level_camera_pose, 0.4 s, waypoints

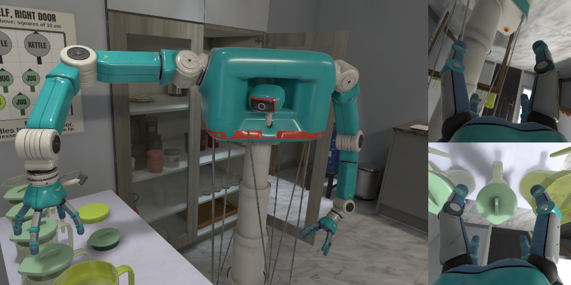R -372 407 592, -1 100 -1, 9 -1 -100, 126, tips 0 -70 123, 69 0 123, 0 70 123, -70 0 123. L 464 743 1062, -63 69 -34, 75 66 -6, 126, tips 0 73 123, 73 0 123, 0 -73 123, -73 0 123. Base. Camera 1430, 1 28 96, 100 -4 0
R407602398499600499509499400126t500500500i500500500m500500500r500500500 L616686516437569466575566494126t500500500i500500500m500500500r500500500 B500500500

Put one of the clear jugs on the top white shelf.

R404615397499600500506500400126r499500500
